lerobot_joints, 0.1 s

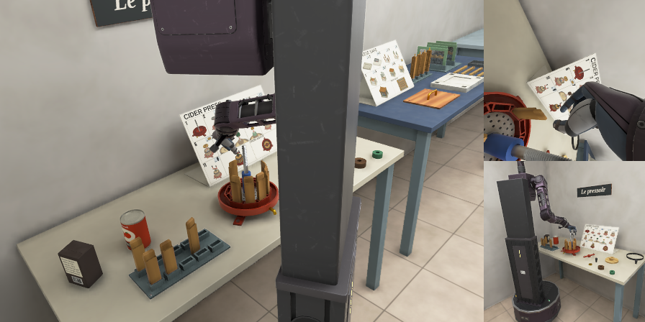R joints -32 15 11 105 -29 -56 36, 227 -406 171, -22 -44 -87, 86 -52 4, 8, tips 13 25 105, 13 54 105, 5 37 62, -9 34 55, -18 32 50. Torso joints 868. Base. Camera -186 537 670, 33 -82 -47, -94 -34 -8
{"j1.pos": -32.5, "j2.pos": 15.2, "j3.pos": 11.4, "j4.pos": 105.5, "j5.pos": -29.3, "j6.pos": -55.5, "j7.pos": 36.4, "grip.pos": 10, "thumb_x.pos": 12.6, "thumb_y.pos": 24.8, "thumb_z.pos": 104.5, "index_x.pos": 12.8, "index_y.pos": 54.3, "index_z.pos": 105.3, "middle_x.pos": 5.1, "middle_y.pos": 36.8, "middle_z.pos": 62.0, "ring_x.pos": -8.6, "ring_y.pos": 33.6, "ring_z.pos": 55.3, "little_x.pos": -18.4, "little_y.pos": 32.3, "little_z.pos": 49.6, "t1.pos": 868.0, "forward.pos": 0.0, "left.pos": 0.0, "turn_left.pos": 0.0}

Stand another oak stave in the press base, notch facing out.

{"j1.pos": -31.8, "j2.pos": 15.2, "j3.pos": 10.8, "j4.pos": 105.3, "j5.pos": -29.6, "j6.pos": -55.8, "j7.pos": 36.5, "grip.pos": 10, "thumb_x.pos": 12.6, "thumb_y.pos": 25.5, "thumb_z.pos": 104.6, "index_x.pos": 12.7, "index_y.pos": 53.5, "index_z.pos": 105.4, "middle_x.pos": 5.0, "middle_y.pos": 36.9, "middle_z.pos": 62.1, "ring_x.pos": -8.7, "ring_y.pos": 34.1, "ring_z.pos": 55.0, "little_x.pos": -17.6, "little_y.pos": 32.2, "little_z.pos": 49.1, "t1.pos": 868.0, "forward.pos": 0.0, "left.pos": 0.1, "turn_left.pos": 0.0}
